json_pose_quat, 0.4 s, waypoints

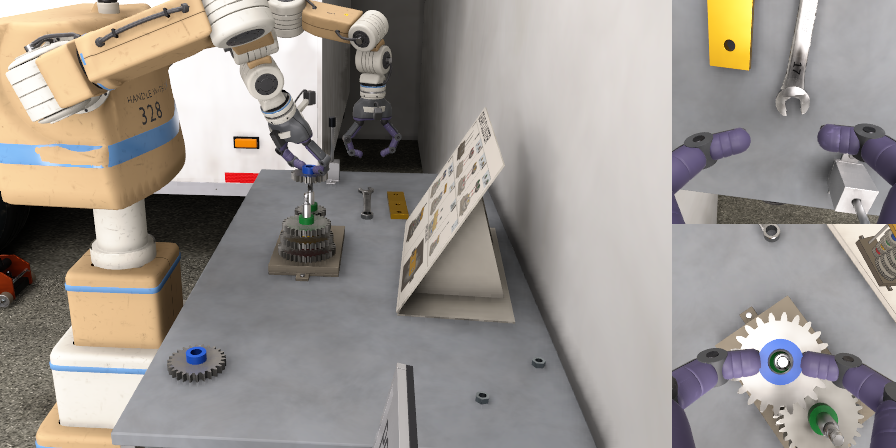R 380 39 159, 33 41 -85, 78 -62 0, 22, tips 0 -22 130, 0 17 130. L 494 387 91, 1 0 -100, -98 -21 0, 43, tips 0 30 130, 0 -30 130. Base. Camera 497 -1280 562, -5 93 -36, 100 6 1
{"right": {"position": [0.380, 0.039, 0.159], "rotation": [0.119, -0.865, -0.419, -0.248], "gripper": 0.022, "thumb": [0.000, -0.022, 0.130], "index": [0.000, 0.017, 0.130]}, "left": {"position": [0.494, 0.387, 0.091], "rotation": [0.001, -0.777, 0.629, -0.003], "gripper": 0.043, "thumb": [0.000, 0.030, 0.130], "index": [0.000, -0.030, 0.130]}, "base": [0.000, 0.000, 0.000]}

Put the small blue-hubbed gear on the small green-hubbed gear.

{"right": {"position": [0.381, 0.038, 0.141], "rotation": [0.126, -0.864, -0.417, -0.254], "gripper": 0.008, "thumb": [0.000, -0.009, 0.123], "index": [0.000, -0.004, 0.118]}}
